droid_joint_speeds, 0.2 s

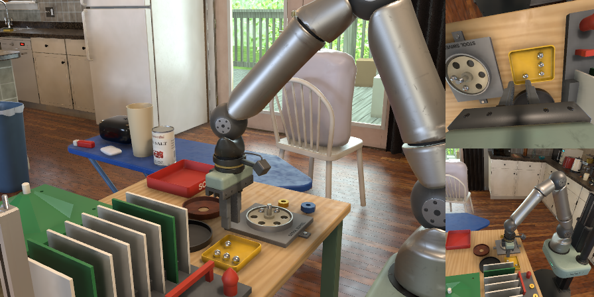R joints 6 18 16 122 -8 41 18, 450 60 66, 0 0 -100, 5 100 0, 24. Torso joints 365. Base. Camera -58 817 533, 54 -78 -32, -83 -56 -2

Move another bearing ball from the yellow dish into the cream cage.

[-0.16, 0.22, 0.00, 0.05, -0.16, -0.25, 0.07, 0.78, 0.001, 0.000, 0.000, 0.00]
